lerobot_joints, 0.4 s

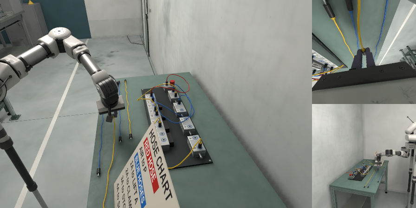R joints -53 103 104 121 96 96 18, 654 65 82, 0 46 -89, -100 -9 -4, 12. Torso joints 687. Base. Camera 683 -739 648, 18 82 -55, 97 -23 -2
{"j1.pos": -52.7, "j2.pos": 103.4, "j3.pos": 103.9, "j4.pos": 120.7, "j5.pos": 96.1, "j6.pos": 96.4, "j7.pos": 17.8, "grip.pos": 11, "t1.pos": 686.8, "forward.pos": 0.0, "left.pos": 0.0, "turn_left.pos": 0.0}

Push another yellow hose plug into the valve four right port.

{"j1.pos": -59.1, "j2.pos": 103.7, "j3.pos": 88.0, "j4.pos": 115.4, "j5.pos": 80.7, "j6.pos": 95.9, "j7.pos": 6.8, "grip.pos": 0, "t1.pos": 687.1, "forward.pos": 0.0, "left.pos": 0.1, "turn_left.pos": 0.0}
